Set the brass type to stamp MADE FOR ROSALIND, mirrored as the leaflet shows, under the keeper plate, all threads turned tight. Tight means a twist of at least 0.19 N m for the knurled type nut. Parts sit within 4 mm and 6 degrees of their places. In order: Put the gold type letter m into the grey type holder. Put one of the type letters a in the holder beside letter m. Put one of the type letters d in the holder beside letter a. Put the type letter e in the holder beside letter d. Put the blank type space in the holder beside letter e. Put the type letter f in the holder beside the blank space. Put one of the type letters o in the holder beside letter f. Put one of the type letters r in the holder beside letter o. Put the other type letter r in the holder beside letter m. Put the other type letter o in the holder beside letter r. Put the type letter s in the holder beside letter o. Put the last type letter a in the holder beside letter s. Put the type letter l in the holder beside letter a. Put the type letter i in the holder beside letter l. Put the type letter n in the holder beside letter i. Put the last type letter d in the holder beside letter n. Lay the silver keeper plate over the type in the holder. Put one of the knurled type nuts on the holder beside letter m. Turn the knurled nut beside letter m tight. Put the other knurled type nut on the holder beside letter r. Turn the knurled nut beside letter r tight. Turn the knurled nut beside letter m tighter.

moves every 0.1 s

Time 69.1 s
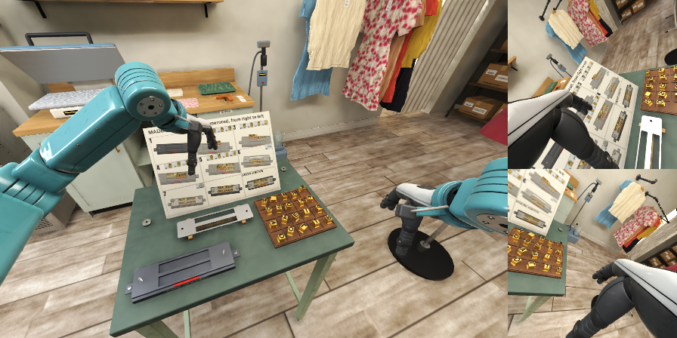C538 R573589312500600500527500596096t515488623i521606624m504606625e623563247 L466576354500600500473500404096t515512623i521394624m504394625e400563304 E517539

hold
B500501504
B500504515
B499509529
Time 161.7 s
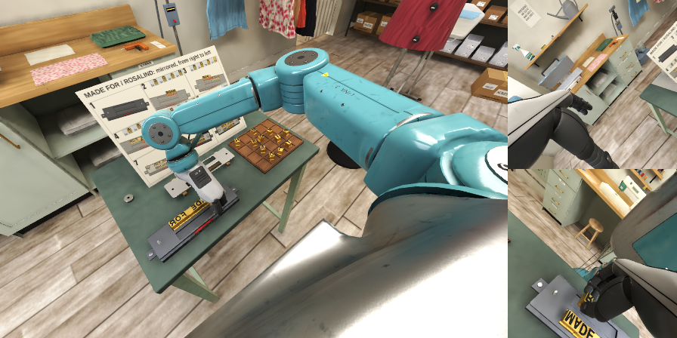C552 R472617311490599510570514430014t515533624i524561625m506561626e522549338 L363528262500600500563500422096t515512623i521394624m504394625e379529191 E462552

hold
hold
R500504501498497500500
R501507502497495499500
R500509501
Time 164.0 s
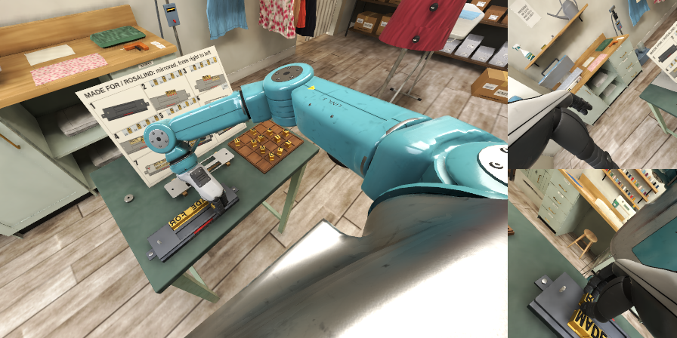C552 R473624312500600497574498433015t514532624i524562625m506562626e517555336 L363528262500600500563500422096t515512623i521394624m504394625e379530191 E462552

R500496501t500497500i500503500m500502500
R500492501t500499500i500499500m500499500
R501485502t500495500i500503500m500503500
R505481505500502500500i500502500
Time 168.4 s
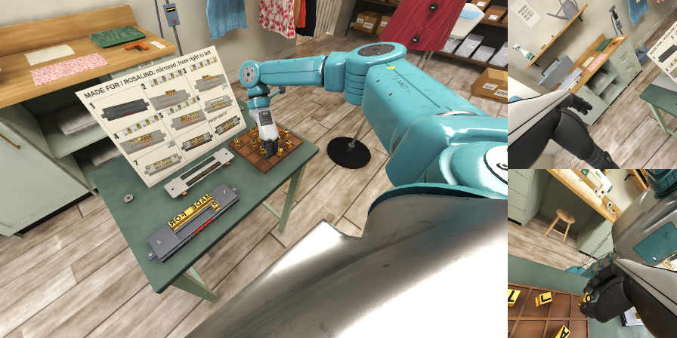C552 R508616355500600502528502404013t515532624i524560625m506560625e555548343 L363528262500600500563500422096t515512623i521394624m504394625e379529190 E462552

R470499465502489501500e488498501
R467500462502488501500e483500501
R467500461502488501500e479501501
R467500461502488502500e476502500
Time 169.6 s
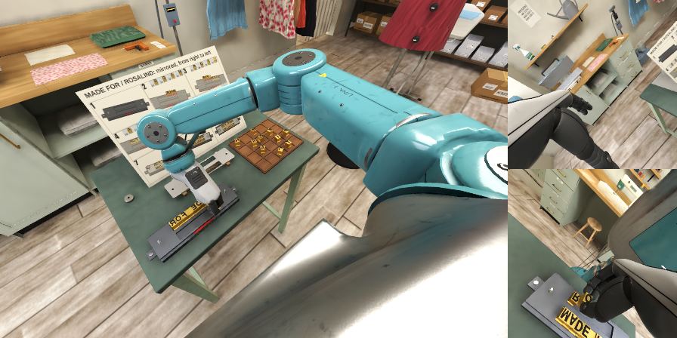C552 R470616309490599509570514430013t515532624i524560625m506560625e521550338 L363528262500600500563500422096t515512623i521394624m504394625e379529191 E462552

R495501494500498500500
R499502499
R500503500
hold
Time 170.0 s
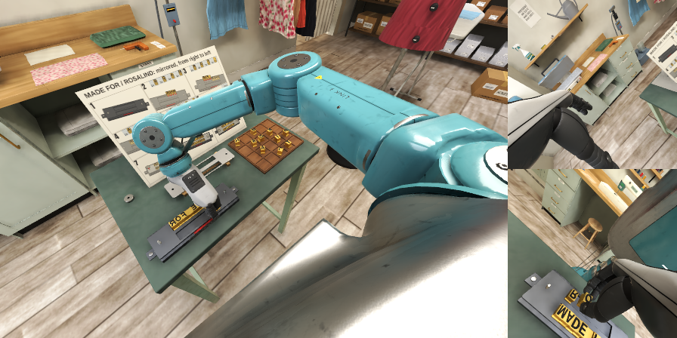C552 R469617308490599510570514430013t515532624i524560625m506560625e519550337 L363528262500600500562500422096t515512623i521394624m504394625e379529191 E462552

R500501500
hold
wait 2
R501504500501504500500e501498501
R501508500502507500500
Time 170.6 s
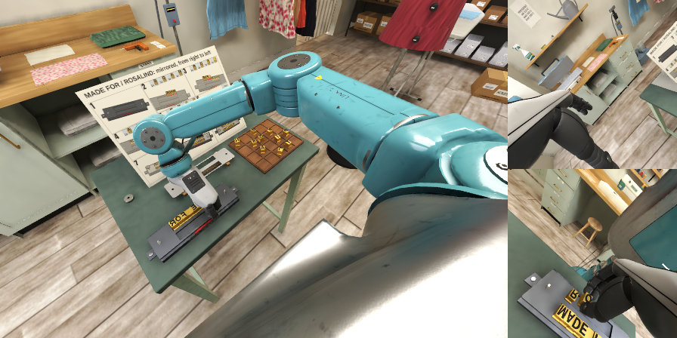C552 R469618308490599510569514429013t515532624i524560625m506560625e519550337 L363528262500600500563500422096t515512623i521394624m504394625e379529191 E462552

R500509500501506501500
R500509499
R500507500
R500506500
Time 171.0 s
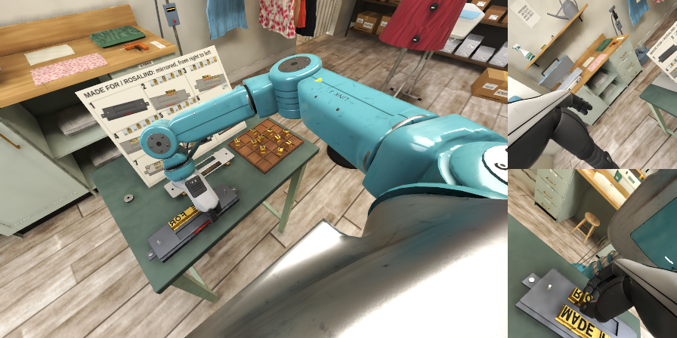C552 R469621308490599512565515425013t515532624i524560625m506560625e520552337 L363527262500600500563500422096t515512623i521394624m504394625e379529191 E462552

R501504499
R502502499500500499500
R501501501497500497500
R500502502494500494500
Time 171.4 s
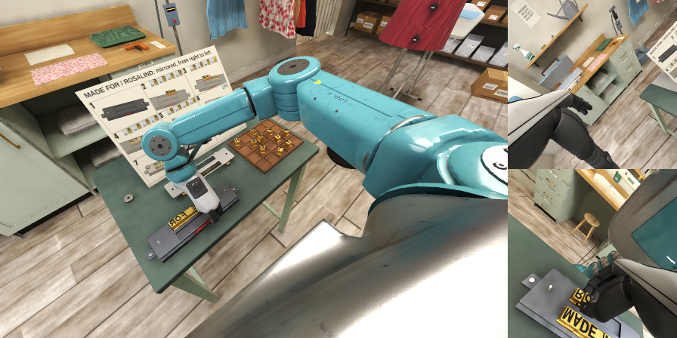C552 R470623308492599510565513425013t515532624i524560625m506560625e519553337 L363527262500600500563500422096t515512623i521394624m504394625e379529191 E462552

R499502504493500493500
R499502504494500494500t501511497i499496499
hold
hold
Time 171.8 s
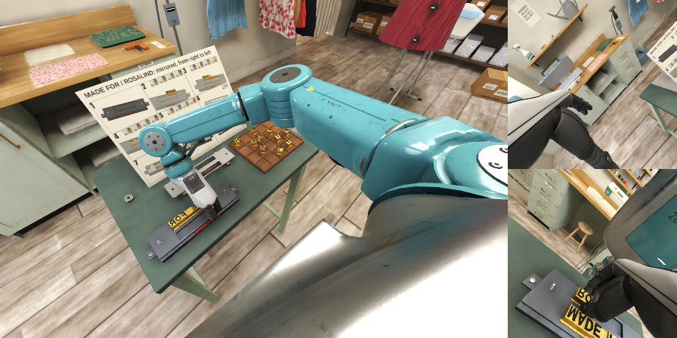C552 R470623309500600502566501425013t515532624i524560625m506560625e516555335 L363528262500600500563500422096t515512623i521394624m504394625e379529191 E462552

hold
R500501501500500500500t501505498i500498499m500498499
Rt501500500i501500500m500499500
Rt500499500i500501500m500501500
R500499500t500498500i499502500m500501500
R500496501t500497500i499502500m500502500
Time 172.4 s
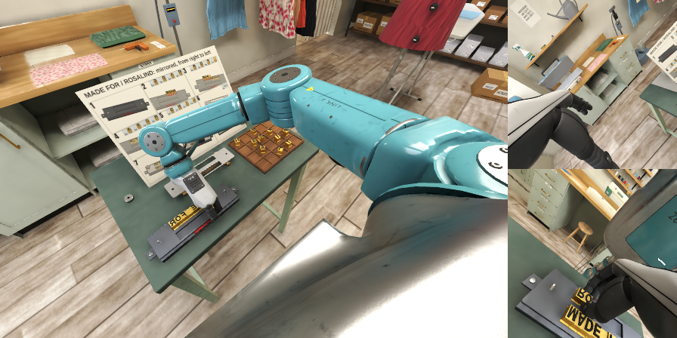C552 R470623309500600502566501425016t515531624i524562625m506562626e516555335 L363528262500600500563500422096t515512623i521394624m504394625e379529191 E462552

R500491501t500499500i499500500m500500499
R500484501500502500500t500495500i500505500m500506499
R502481504500506500500m500505500
R505486512500516500500t500497500e518490508
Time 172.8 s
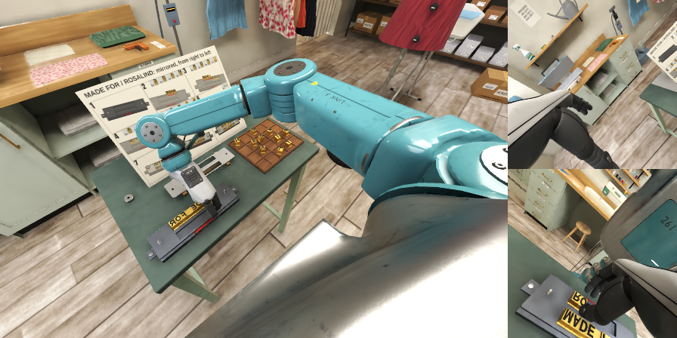C552 R470617310500600502563502422025t515526624i523566625m507566625e518552336 L363528262500600500563500422096t515512623i521394624m504394625e379529191 E462552

R508493519499527500500e528494511
R511498525499535500500t501501500e538498512
R513501528500540500500e544500511
R513500529500542500500e547499508
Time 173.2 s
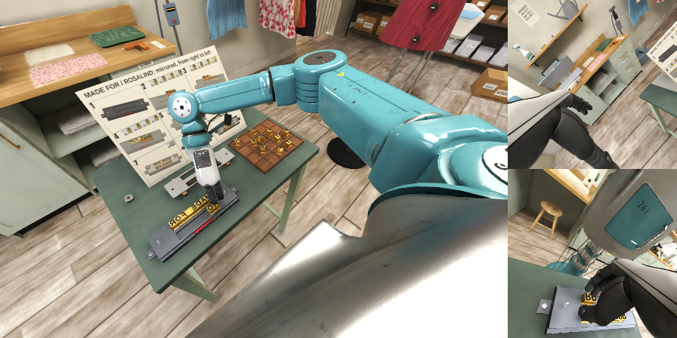C552 R474616320501600502518501402026t515526624i524567625m507567625e533551341 L363528262500600500562500422096t515512623i521394624m504394625e379529190 E462552

R513500529500542500500e547499505
R513500529500542501500e546498502
R513501530500542501500e545498499
R513500530500541501500e543497496
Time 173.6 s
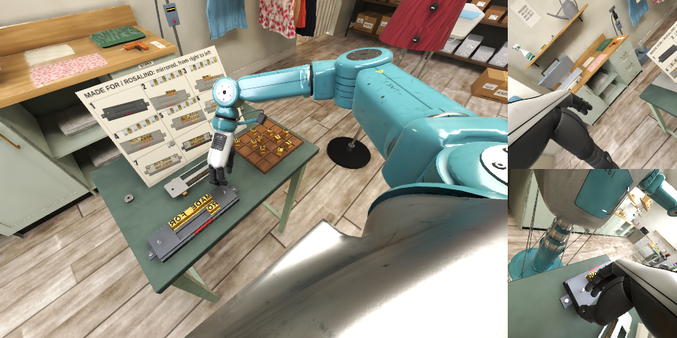C552 R479616333502600501456501410026t515527624i524567625m507567625e553550343 L363528262500600500562500422096t515512623i521394624m504394625e379530190 E462552

R513500530500541501500e541497494
R513500529500542500500e537494493
R514501529500542500500e534493492
R513500529500542501500e531492491
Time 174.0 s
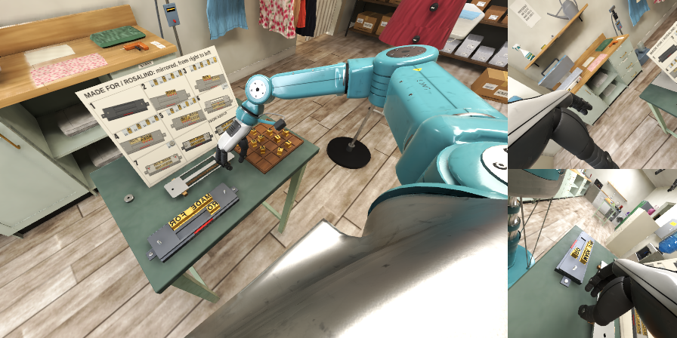C552 R485616346502600500411501454026t515527624i524567625m507567625e569548340 L363528262500600500563500422096t515512623i521394624m504394625e379530190 E462552

R513500529500542501500e526492491
R513500529500542500500
R513501529500542500500
R513500529501542500500
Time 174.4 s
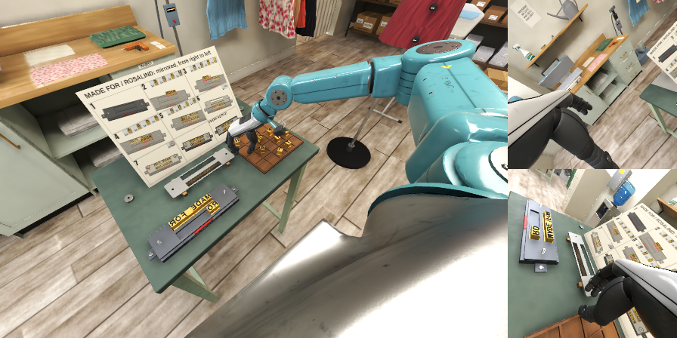C552 R490616359501600499401501515026t515527624i524567625m507567625e579545337 L363528262500600500563500422096t515512623i521394624m504394625e379530191 E462552

R513500529501542500500
R512500530500543500500
R512500529500542500500
R511500526501536500500
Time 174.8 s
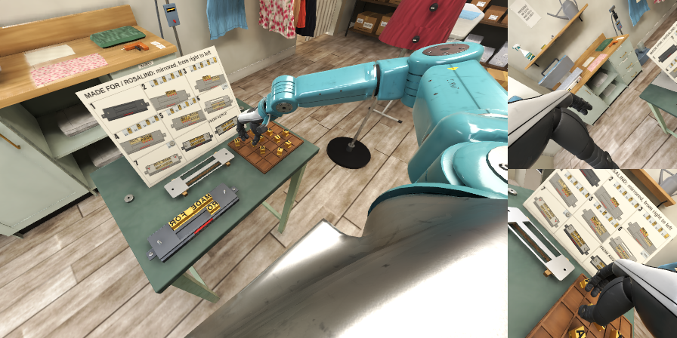C552 R496616371500600499428501570026t515527624i524567625m507567625e580546336 L363528262500600500563500422096t515512623i521394624m504394625e379530190 E462552

R509500521501529500500
R506501513501519500500
R502502505501509499500
R501503501
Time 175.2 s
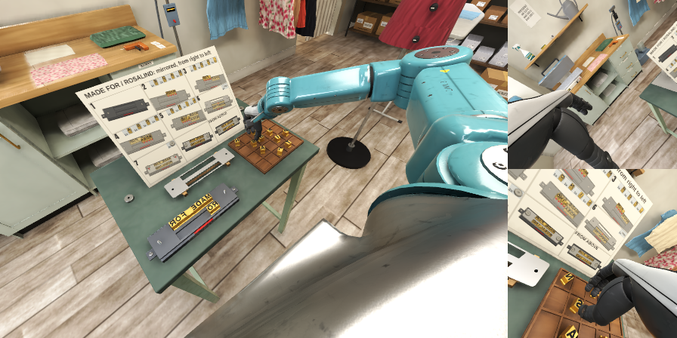C552 R498617378500600500452500588026t515527624i524567625m507567625e578547337 L363528262500600500563500422096t515512623i521394624m504394625e379530190 E462552

R500503500e499497501
hold
R500501500
hold
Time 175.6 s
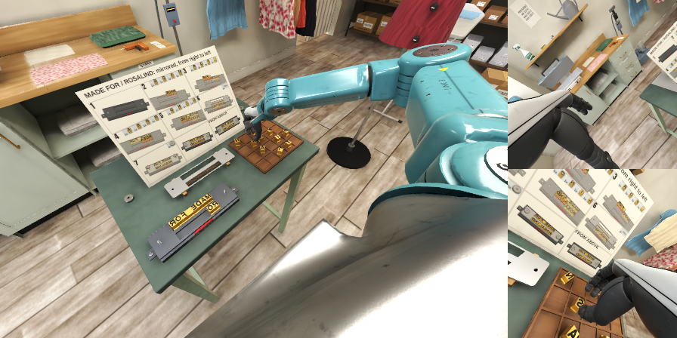C552 R498617378500600500452500588026t515527624i524567625m507567625e578546337 L363528262500600500563500422096t515512623i521394624m504394625e379529191 E462552

hold
hold
R499503500
R499506500
R500511500499500500500
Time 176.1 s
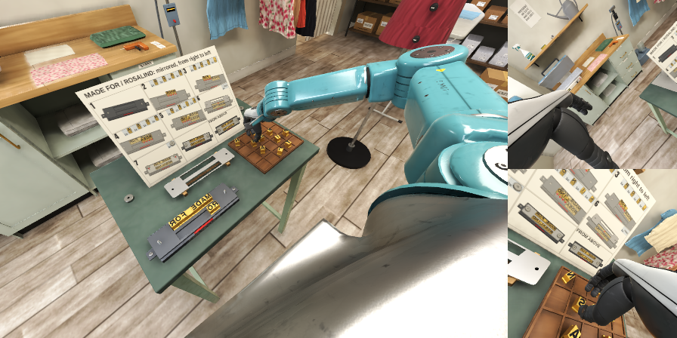C552 R498619378500600500452500588026t515527624i524567625m507567625e577547337 L363528262500600500563500422096t515512623i521394624m504394625e379530191 E462552

R500514500
R500514499
R500510500t500502500i500497500m500497500
R501506500t500504500i500495500m500495500
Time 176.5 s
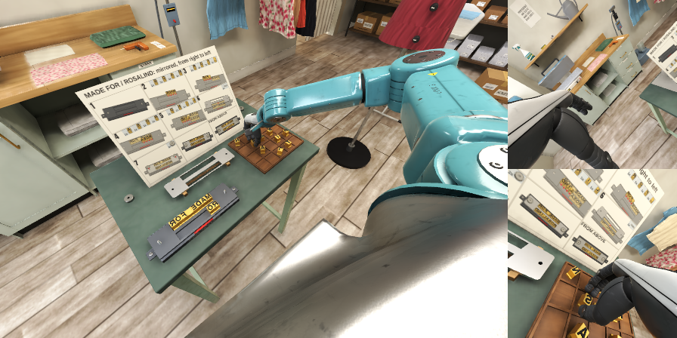C552 R498624377500600499452501588023t515528624i524566625m507566625e576549338 L363528262500600500563500422096t515512623i521394624m504394625e379529191 E462552

R500503500t500504500i500495500m500495500
R500502500t500504500i500495500m500495500
Rt500503500i500495500m500495500
R500500500t500499500i500499500m500499500
Rt500504499i500498499m500499499
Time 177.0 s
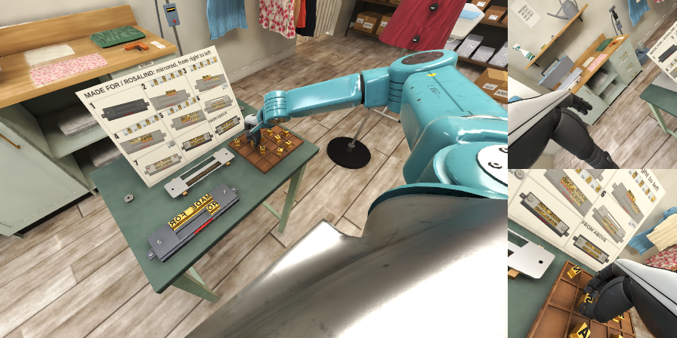C552 R498625377500600500452500588016t515530625i524560626m507560626e576549338 L363528262500600500563500422096t515512623i521394624m504394625e379530191 E462552

Rt500509497i499497498m500497498
R500496500t501511497i499496498
R500491500m499496498
R500483500500499501500i499495499m499495498
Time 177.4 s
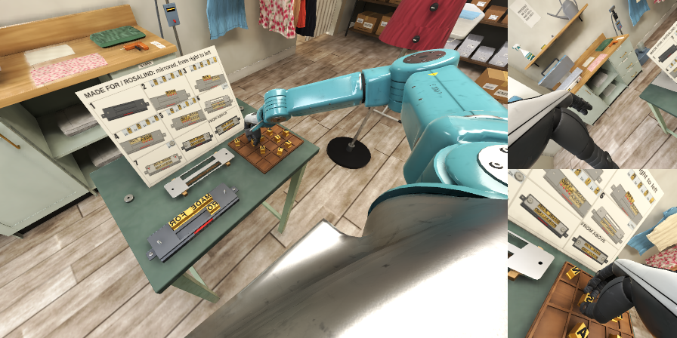C552 R498623377500600500452500588014t515532624i523561625m507561625e576549338 L363528262500600500563500422096t515512623i521394624m504394625e379529190 E462552

R499478498500497500500
R497482492500490500500
R493489486499481500500
R490495479499471499500
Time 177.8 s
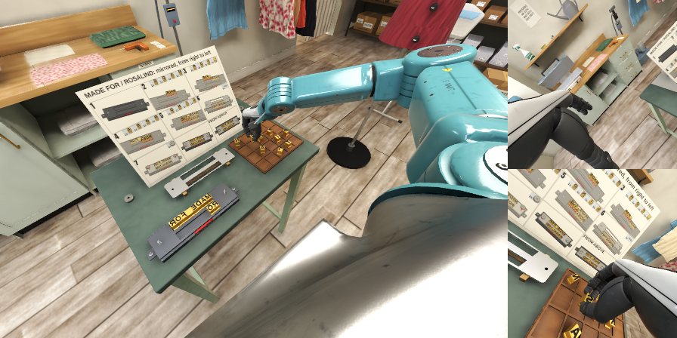C552 R497616374500600499439501580014t516532624i523561625m506560625e579546336 L363528262500600500563500422096t515512623i521394624m504394625e379529191 E462552

R487498474499463499500e503493499
R487500472499460499500e499493501
R486500472499459499500
R486500471499459498500
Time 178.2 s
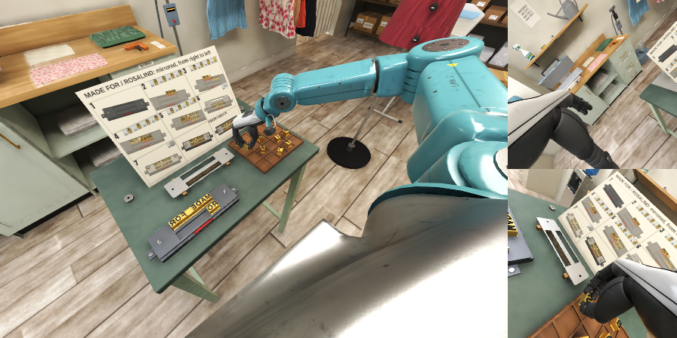C552 R492616362503600499406503534014t516532624i523561625m506560625e579544337 L363528262500600500563500422096t515512623i521394624m504394625e379529191 E462552

R485500470499459498500
R486500470499459498500
R486500469500459498500
R486500470500459499500
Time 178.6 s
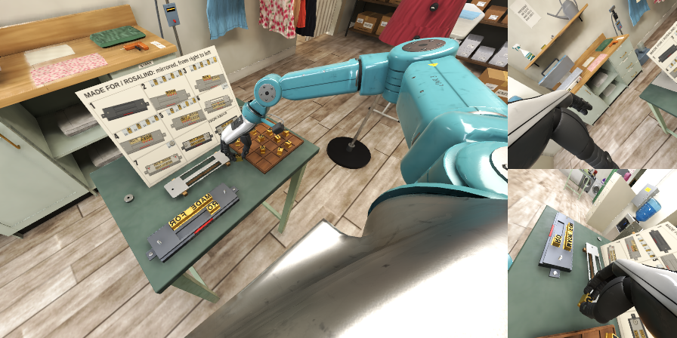C552 R486616349506600502404506474014t516532624i523561625m506560625e571545340 L363528262500600500563500422096t515512623i521394624m504394625e379529191 E462552

R486500470500459499500e470505508
R486500470501459499500e466502508
R486500470501459498500e462501507
R487501470501459498500
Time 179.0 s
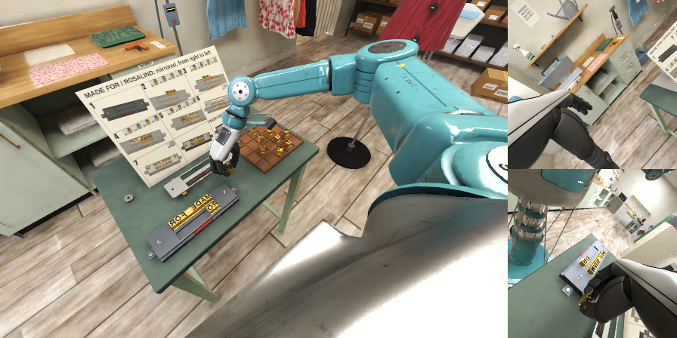C552 R480616336505600506437508423014t516532624i523561625m506560625e557547343 L363528262500600500563500422096t515512623i521394624m504394625e379529191 E462552

R486500471501459499500
R487500471502459500500
R487500470502459500500e459500498
R487500470502460500500e457498496
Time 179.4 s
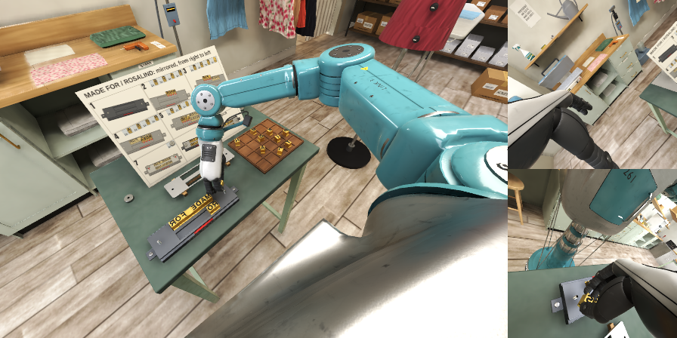C552 R474616323501599510494511401014t516532624i523561625m506560625e540548343 L363528262500600500563500422096t515512623i521394624m504394625e379529190 E462552

R487500471502460500500e457499493
R487500471501460500500t500509498m500496499e457501490
R487499472501461500500e460499488
R490500476501467500500e467499489
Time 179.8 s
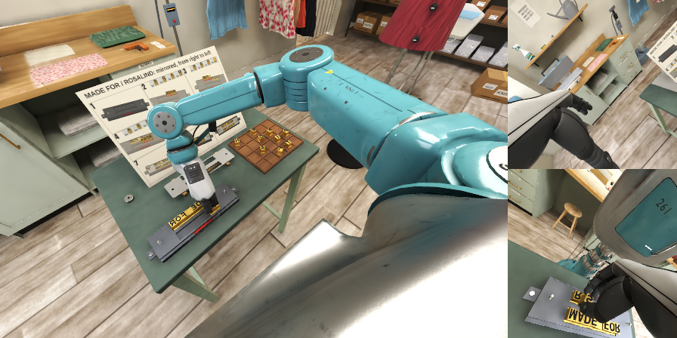C552 R468616311494599511551512415014t515532624i523561625m506560625e522548338 L363528262500600500563500422096t515512623i521394624m504394625e379530190 E462552

R492500482501475501500
R496501490501486501500
R498501496500494500500
R500502499
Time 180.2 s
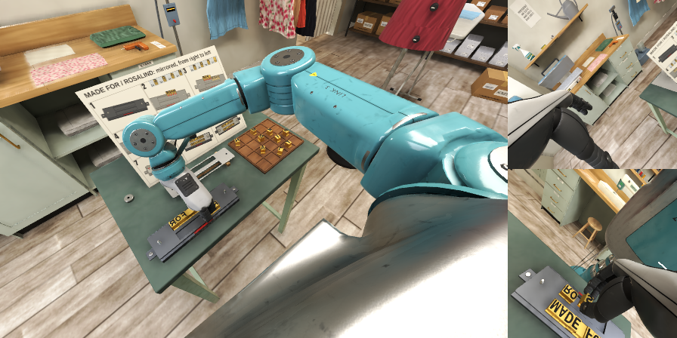C552 R466616305490599510571514431014t515532624i523561625m506560626e515548336 L363528262500600500563500422096t515512623i521394624m504394625e379529191 E462552

R500503500500500500500
hold
R500501500
hold
hold
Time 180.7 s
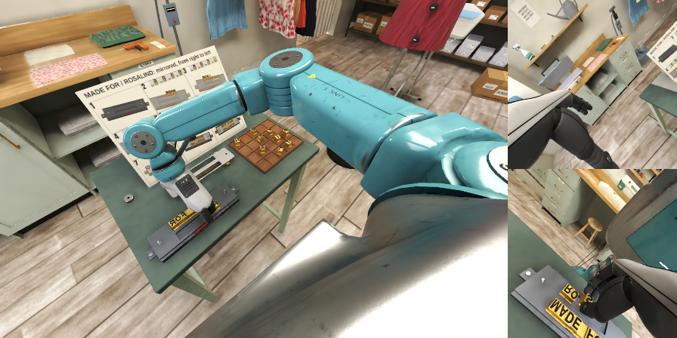C552 R466617305490599510571514431014t515532624i523561625m506560626e515549335 L363528262500600500563500422096t515512623i521394624m504394625e379529191 E462552

hold
R501503500499499500500
R501507501499498499500
R501509501
R501509500
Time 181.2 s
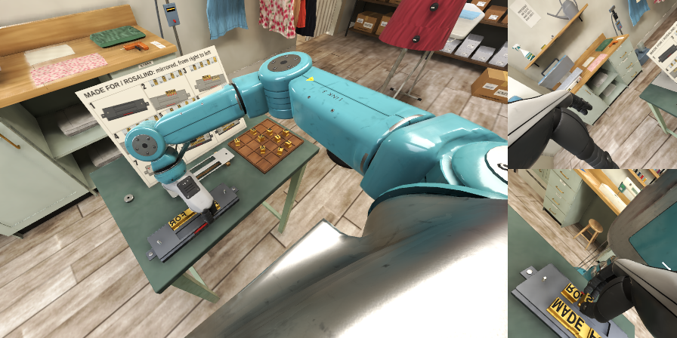C552 R467619306491599509572512432014t515532624i523561625m506560626e515550335 L363528262500600500563500422096t515512623i521394624m504394625e379529190 E462552

R500508500
R500506500
R501504500
R502502499499500500500
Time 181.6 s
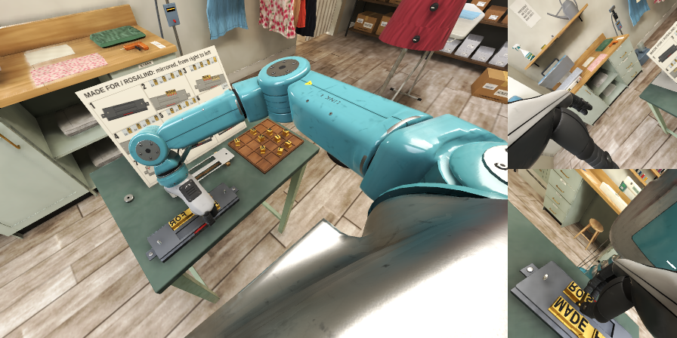C552 R467622306491599509572512432014t515532624i523561625m506560626e515552335 L363528262500600500563500422096t515512623i521394624m504394625e379529191 E462552

R502501500497500497500
R500502503494500494500
R499502504493500493500
R499502503494500494500
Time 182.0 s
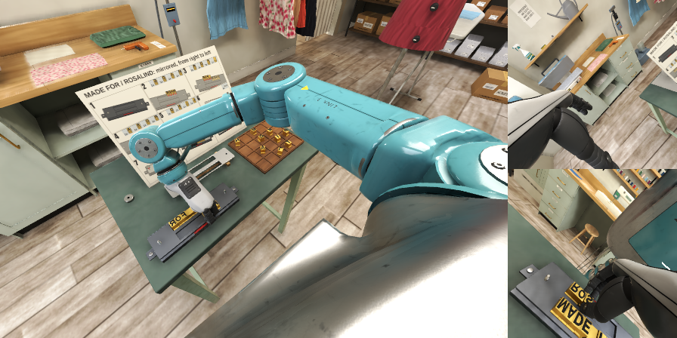C552 R467623306498600501573502431014t515532624i523560625m506560625e513554333 L363528262500600500563500422096t515512623i521394624m504394625e379529190 E462552

R499501502
hold
hold
hold
hold
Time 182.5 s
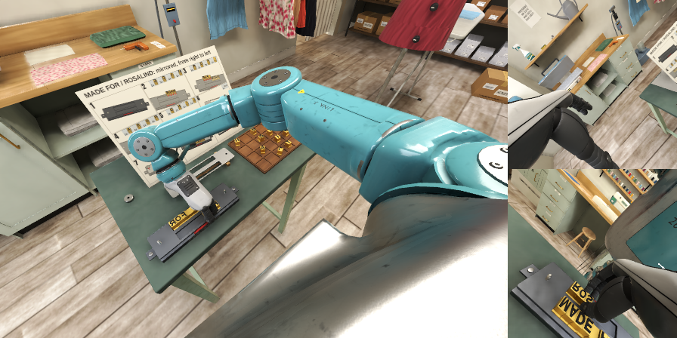C552 R467623307501600499573499431014t515532624i523560625m506560626e511555333 L363528262500600500563500422096t515512623i521394624m504394625e379529191 E462552

hold
R499499501
hold
hold
